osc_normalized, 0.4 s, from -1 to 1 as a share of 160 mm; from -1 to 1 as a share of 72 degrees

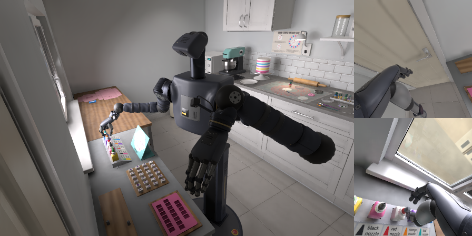R 263 -674 160, 5 -5 -100, 79 -60 7, 25, tips 15 27 124, 24 67 125, 6 67 125, -9 40 63, -22 40 57. L 465 324 474, 0 0 -100, -100 0 0, 96, tips 15 12 123, 21 -106 124, 4 -106 125, -13 -107 122, -28 -104 102. Base. Camera 809 578 860, -64 -63 -44, -67 74 -7

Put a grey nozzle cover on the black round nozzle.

[0.257, 0.403, 0.068, -0.002, 0.016, 0.146, 0.39, 0.000, 0.000, 0.000, 0.000, 0.000, 0.000, 0.006, -0.005, 0.000, -0.006, 0.000, 0.014, -0.001, -0.001, 0.009, 0.000, 0.000, 0.000, 0.000, 0.000, 0.000, -1.00, 0.000, 0.000, 0.000, 0.000, 0.000, 0.000, 0.000, 0.000, 0.000, 0.000, 0.000, 0.000, 0.000, 0.000, 0.000, 0.000, 0.000, 0.000]
